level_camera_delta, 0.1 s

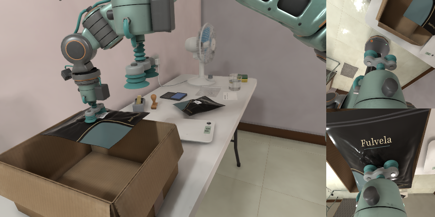R -203 236 500, 1 100 0, 30 0 95, 0. L -34 73 271, 0 100 0, 23 0 97, 40. Camera 478, -3 40 92, 100 8 0

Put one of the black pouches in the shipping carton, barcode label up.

R486550484499500501500 L500500500
